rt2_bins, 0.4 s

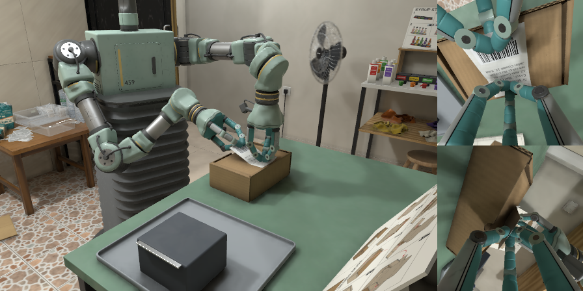R 555 111 100, 90 29 -33, 32 10 94, 0, tips 0 -9 146, 5 3 147, -6 3 146. L 634 135 85, 0 0 -100, -54 84 0, 0, tips 0 7 146, 6 -2 146, -4 -3 146. Base. Camera 1269 -411 454, -78 50 -38, 53 85 1

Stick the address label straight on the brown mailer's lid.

0 129 128 128 128 128 128 255 128 118 134 143 137 138 114 135 137 125 127 140 128 128 128 230 128 128 128 128 128 128 129 129 128 128 128 128
